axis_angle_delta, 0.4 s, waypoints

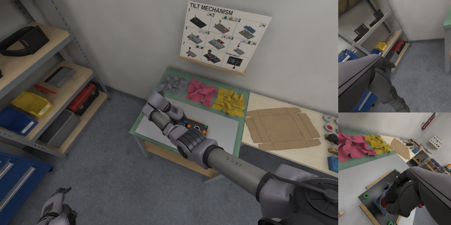R 533 -322 869, 0 0 -100, -67 -74 0, 44, tips 13 17 124, 23 73 126, 5 78 126, -12 43 56, -28 40 50. L 456 338 889, 0 0 -100, -100 0 0, 96, tips 15 12 123, 26 -105 124, 5 -106 125, -16 -106 122, -40 -102 103. Base. Head -36 60. Camera 214 -39 1668, 41 -29 -87, -58 -81 0

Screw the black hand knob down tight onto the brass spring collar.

right position: -0.2 0.3 0.0; rotation: 0.35 0.30 -0.89 0.8; gripper: 5.1; thumb: 0.1 -0.6 0.0; index: 0.1 0.6 0.0; middle: 0.0 0.5 0.0; ring: 0.0 0.0 0.1; little: 0.0 0.0 0.1
left position: -0.1 0.1 0.0
base: 0.0 0.0 0.0
head: 0.1 0.0
